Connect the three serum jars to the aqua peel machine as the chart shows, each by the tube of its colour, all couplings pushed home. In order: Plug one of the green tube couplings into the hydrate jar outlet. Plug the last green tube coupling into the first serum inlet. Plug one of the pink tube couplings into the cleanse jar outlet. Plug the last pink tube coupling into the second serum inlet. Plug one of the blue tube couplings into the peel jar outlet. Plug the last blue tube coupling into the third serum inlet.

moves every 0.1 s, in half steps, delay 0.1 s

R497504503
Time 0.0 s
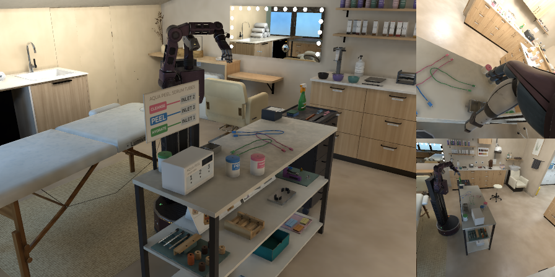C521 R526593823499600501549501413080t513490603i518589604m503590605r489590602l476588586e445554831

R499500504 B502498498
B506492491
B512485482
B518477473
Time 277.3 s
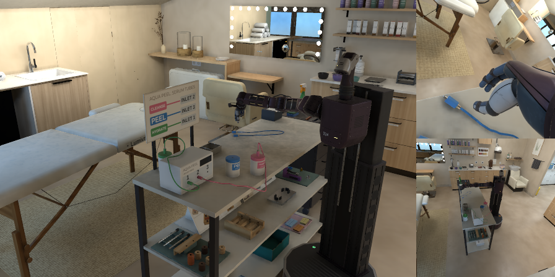C521 R546694842500600500493500600026t512520605i520559606m506559606r492534556l482533550e609651785

hold
hold
hold
R497514493500502500500
R492530488e488494497
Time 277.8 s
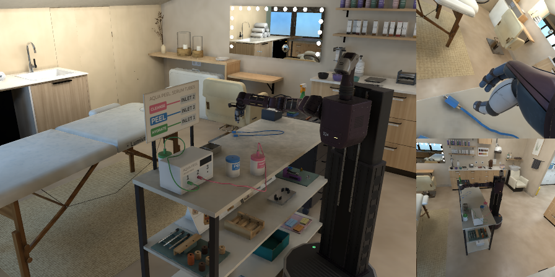C521 R547695842500600500493500600026t512520605i520559606m506559606r492534556l482533550e609651785

R487550483502504500500e485496495
R486562481502504500500
R489562485
R492550490500502502500
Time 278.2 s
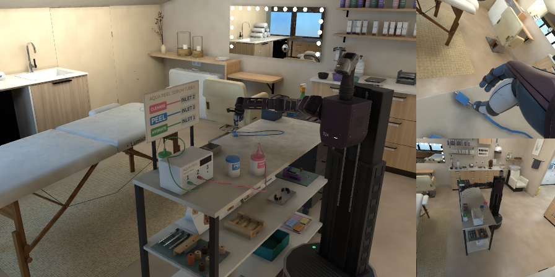C521 R544705839500600500496500600026t512520605i520559606m506559606r492534556l482533550e605652783

R497534493e484518488
R501520496
R503510497
hold
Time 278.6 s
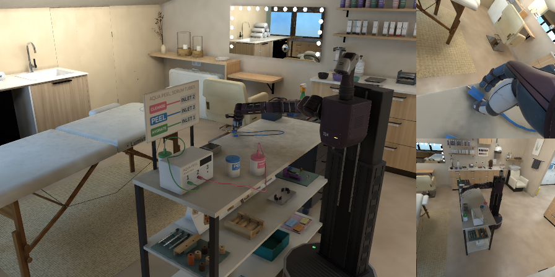C521 R543712839500600500497500600026t512520605i520559606m506559606r492534556l482533550e603654782

hold
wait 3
R503500495
Rm500500499
hold
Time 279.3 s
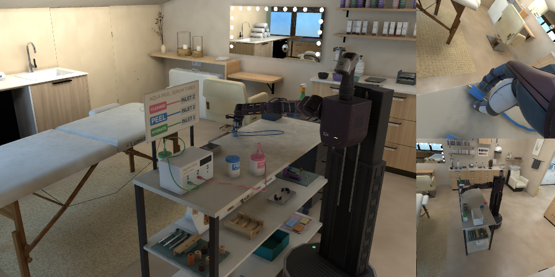C521 R543712838500600500496500600025t513521605i520559606m506559605r492534556l482533550e604654782

hold
Rt500501500i500499500
Rt500506499i499496499m500498500r500500499l500500499
R501502496t501512497i499494499m500495499r500500497l500500498
Rt501517495i499492498m499492498l501500498
Rt502517495i499492498m499492498l501500498
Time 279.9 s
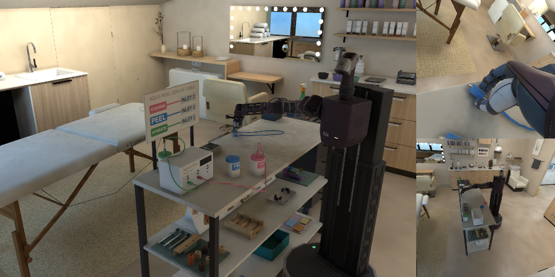C521 R543712838500600500496500600012t513530603i519554605m505554604r492534553l482533549e604654782

Rt501512496i499492498m500494498r500500498l501500498
Ri499491497r500500498
Rt501512496i499491498m500495498r500500498l500500498
R503500497m500494498r500500498l500500498
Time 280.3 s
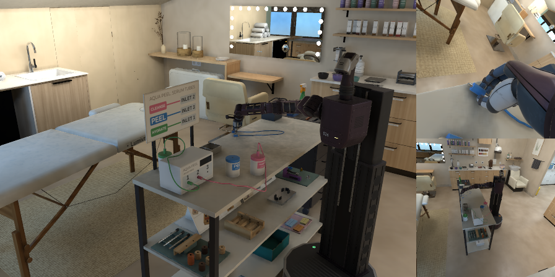C521 R543712838499600500496500600009t513531603i519553605m505552603r492534551l483533547e604654782

Rr500500498
Rt502513495i499490497r500500498l500500498
hold
R503498497
R501494496t502514495m499493498r499501499l500501499
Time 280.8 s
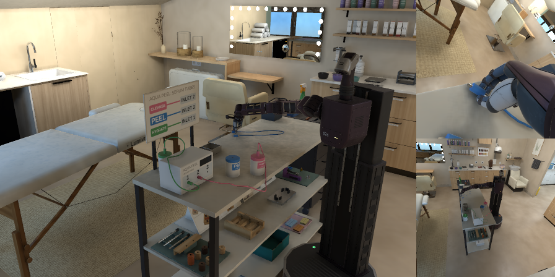C521 R543712838499600500496500600008t513531603i520553605m506552604r492534549l482533544e604654782

R501486496
R501472496
R503460497
R503450497t502515494i499490497r500501499l500501499
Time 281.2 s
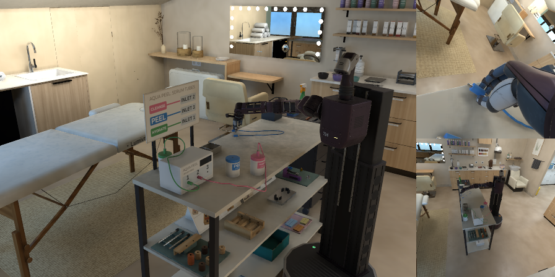C521 R543708838499600500497500600008t513531603i520553605m505551604r491535548l482534543e605653783

R501456496
hold
hold
hold
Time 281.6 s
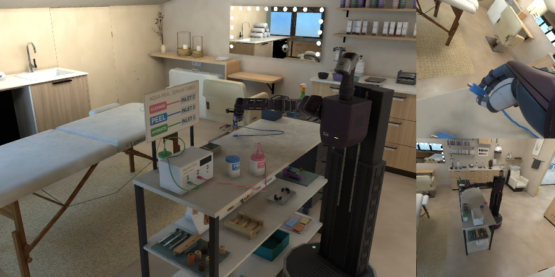C521 R543703838500600500496500600008t513531603i520553605m505551604r491535547l482535543e606651784

R498498489502494498500
R496496479505486497500
R494494462508476493500e522490511
R488494448510468490500e524472513
R484492431515456487500e523462515
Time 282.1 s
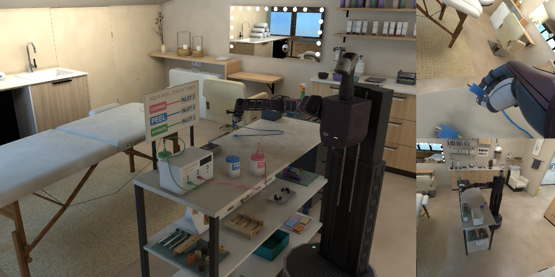C521 R542702834502600504485496599008t513531603i520553605m505551604r491535547l482535543e610649786

R480492420517446485500
R480492414518442483500
R478492411518440483500
R478492411518440483500
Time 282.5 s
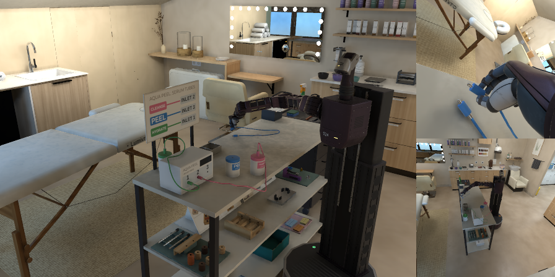C521 R538700817509597521446487583008t513531603i520553605m505551604r491535547l482535543e614645788

R480492412518440483500
R480492410518440483500
R480492412518442483500
R480492412517442485500e490492498
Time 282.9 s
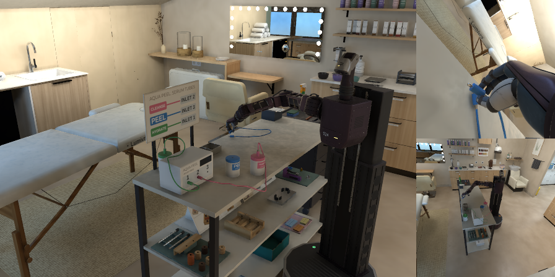C521 R534699802508593535419486557008t513531603i520553605m505551604r491535547l482535543e614642788

R478492411517444487500e490494498
R476488411514448491500e481498494
R472486410511456496500
R468480411505466503500
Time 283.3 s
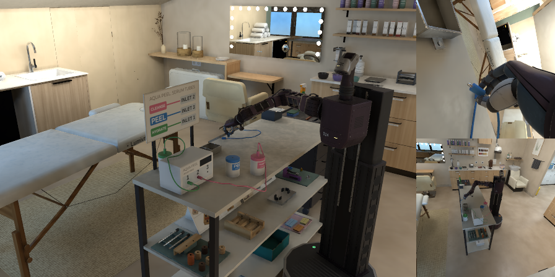C521 R530697785500588547403488522008t513531603i520553605m505551604r491535547l482535543e611641787

R462478410502474511500
R460474412497482516500
R458472411494486519500
R456470411493488521500
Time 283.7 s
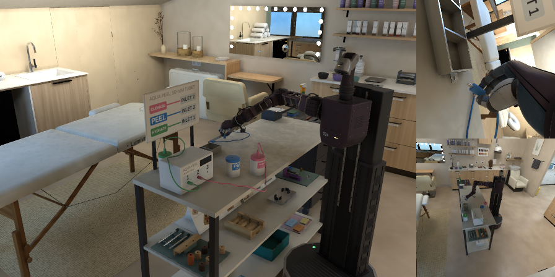C521 R522693768485587547402481505008t513531603i520553605m505551604r491535547l482535543e603640784

R455470413493488523500
R455472413493488523500
R455472413493488521500
R455472413493488521500
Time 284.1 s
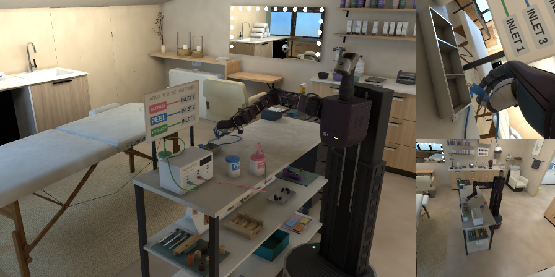C521 R512687751469586541406466499008t513531603i520553605m505551604r491535547l482535543e593638779

R453470412493488521500
R455472413493488521500
R457472413493486521500
R457472413493486521500e450488455
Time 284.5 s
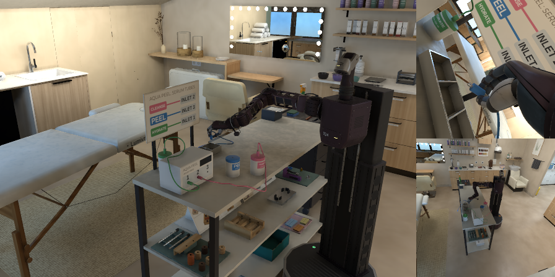C521 R502681733454582534412453493008t513531603i520553605m505551604r491535547l482535543e582636771

R459472416493488521500e453488453
R462476427494490519500e463490455
R470480438495492515500e470492459
R479484457496494511500
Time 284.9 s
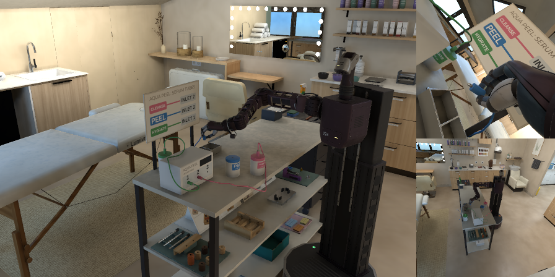C521 R493676718441576526420442489008t513531603i520553605m505551604r491535547l482535543e574634761

R488488471496496507500
R495494485
R501498494500498502500
R502498498
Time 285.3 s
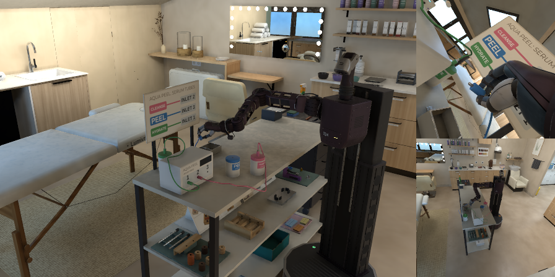C521 R491674712437574523422438488008t513531603i520553605m505551604r491535547l482535543e572633759

hold
hold
hold
hold
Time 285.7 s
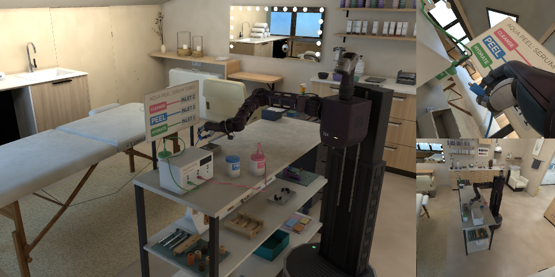C521 R491674712437574523423438488008t513531603i520553605m505551604r491535547l482535543e572633759

R502498500
R502498502
hold
hold
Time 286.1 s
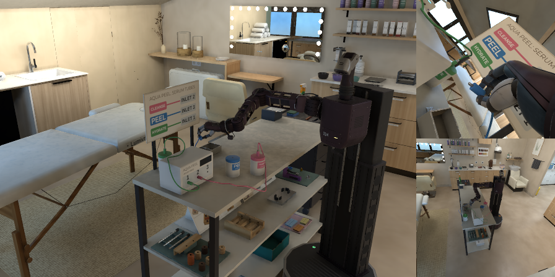C521 R491674713437574523423438488008t513531603i520553605m505551604r491535547l482535543e572633759

hold
hold
hold
hold
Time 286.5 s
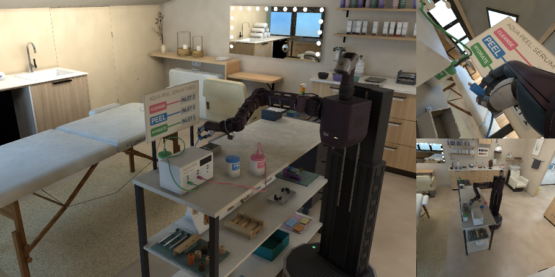C521 R491674713437574523423438488008t513531603i520553605m505551604r491535547l482535543e572633759

hold
hold
hold
hold
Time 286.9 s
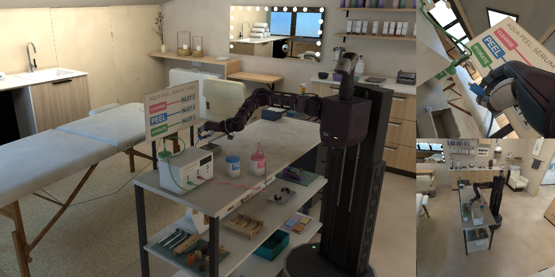C521 R491674713437574523423438488008t513531603i520553605m505551604r491535547l482535543e572633759

hold
hold
hold
hold
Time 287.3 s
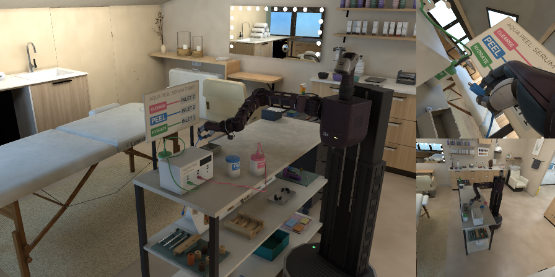C521 R491674713437574523423438488008t513531603i520553605m505551604r491535547l482535543e572633759

hold
hold
hold
hold
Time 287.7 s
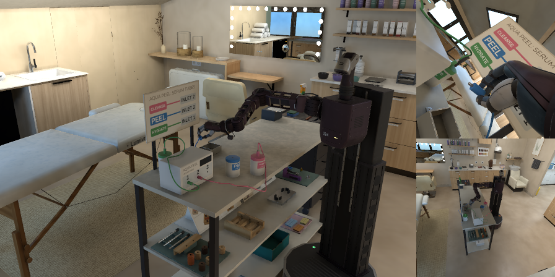C521 R491674713437574523423438488008t513531603i520553605m505551604r491535547l482535543e572633759

hold
hold
hold
hold
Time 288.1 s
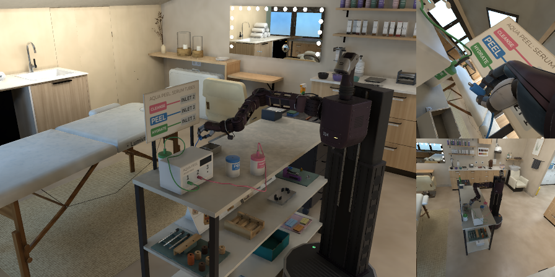C521 R491674713437574523423438488008t513531603i520553605m505551604r491535547l482535543e572633759

hold
hold
hold
hold
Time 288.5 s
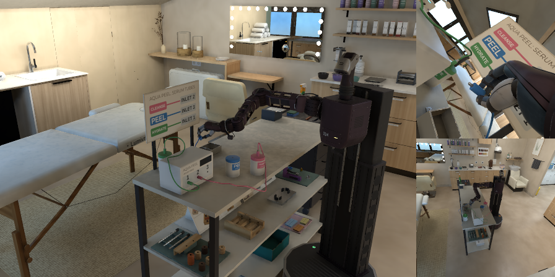C521 R491674713437574523423438488008t513531603i520553605m505551604r491535547l482535543e572633759

hold
hold
hold
hold
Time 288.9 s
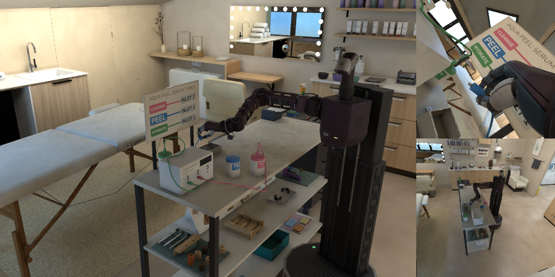C521 R491674713437574523423438488008t513531603i520553605m505551604r491535547l482535543e572633759

hold
hold
hold
hold
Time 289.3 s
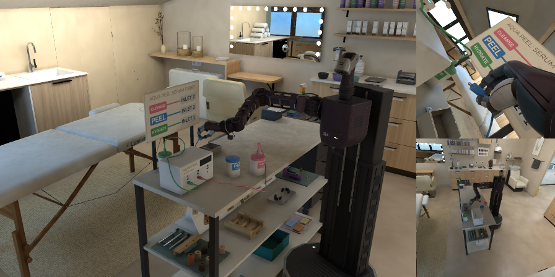C521 R491674713437574523423438488008t513531603i520553605m505551604r491535547l482535543e572633759

hold
hold
hold
hold
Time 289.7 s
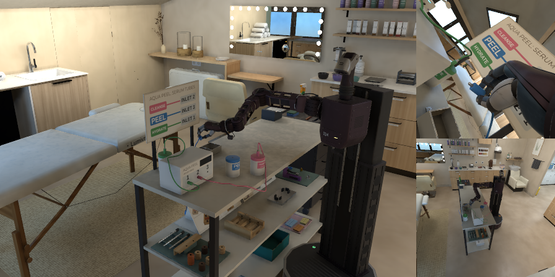C521 R491674713437574523423438488008t513531603i520553605m505551604r491535547l482535543e572633759

hold
hold
hold
hold
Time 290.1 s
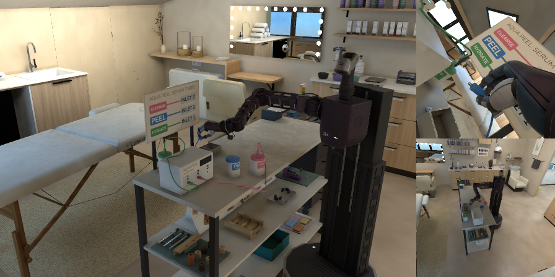C521 R491674713437574523423438488008t513531603i520553605m505551604r491535547l482535543e572633759

hold
hold
hold
hold
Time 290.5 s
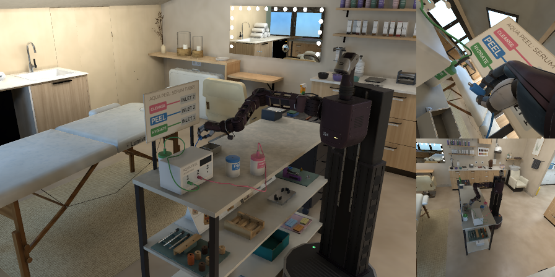C521 R491674713437574523423438488008t513531603i520553605m505551604r491535547l482535543e572633759

hold
hold
hold
hold
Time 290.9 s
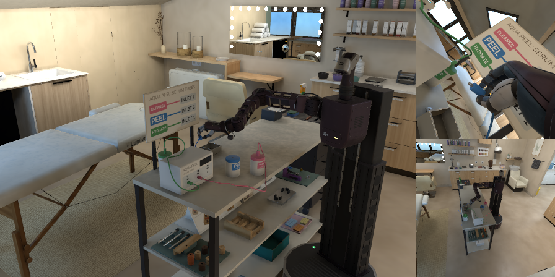C521 R491674713437574523423438488008t513531603i520553605m505551604r491535547l482535543e572633759

hold
hold
R502498498
hold
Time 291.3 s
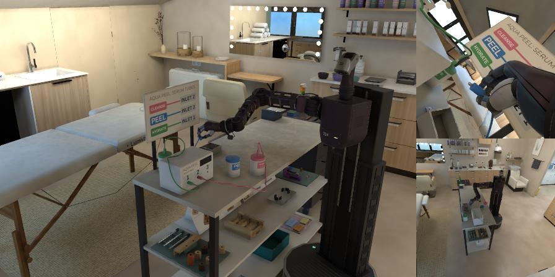C521 R491674713437574523423438488008t513531603i520553605m505551604r491535547l482535543e572633759

hold
hold
hold
hold
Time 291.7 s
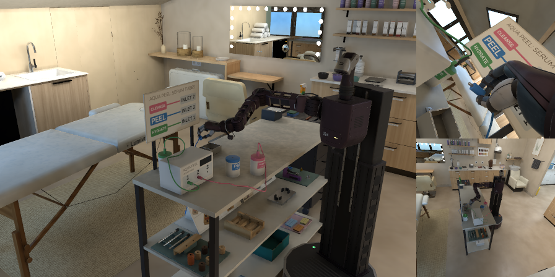C521 R491674713437574523423438488008t513531603i520553605m505551604r491535547l482535543e572633759

hold
hold
hold
hold
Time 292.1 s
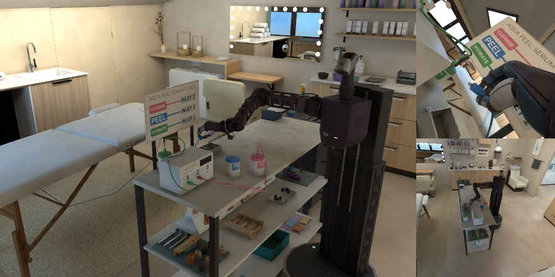C521 R491674713437574523423438488008t513531603i520553605m505551604r491535547l482535543e572633759

hold
hold
hold
hold
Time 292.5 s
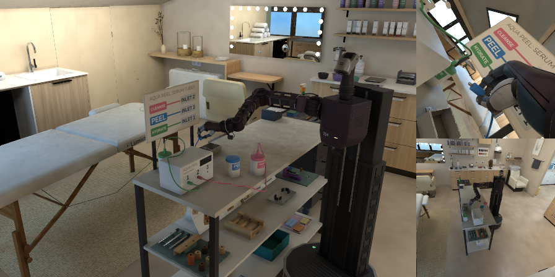C521 R491674713437574523423438488008t513531603i520553605m505551604r491535547l482535543e572633759

hold
hold
hold
hold
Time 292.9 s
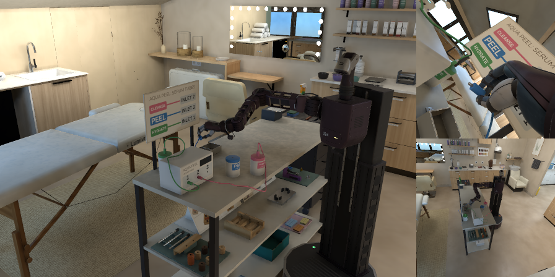C521 R491674713437574523423438488008t513531603i520553605m505551604r491535547l482535543e572633759

hold
hold
hold
hold
